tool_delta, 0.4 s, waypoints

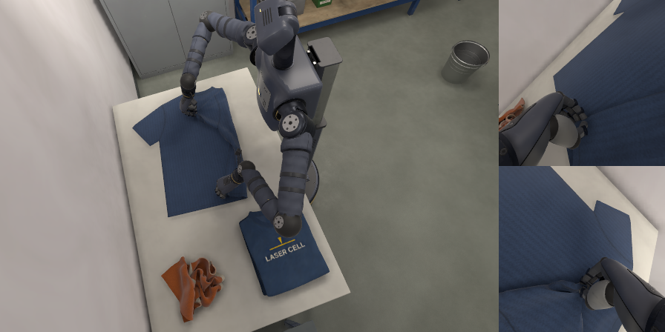R -326 1280 927, 40 90 14, -85 43 -30, 0, tips 11 50 120, 18 58 126, 3 60 126, -12 52 122, -28 54 109. L -149 1293 506, 4 100 1, 98 -4 19, 4, tips 17 -45 118, 21 -61 123, 4 -67 123, -12 -68 122, -28 -70 110. Base. Camera 2113, -3 90 43, 100 4 0

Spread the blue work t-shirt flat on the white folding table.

R500500500500500500501t508523486i502479491m502488494r500501500l500500500 L501501500500500500503t499504504i500501501m500503501r500506500l500506500 B500500500
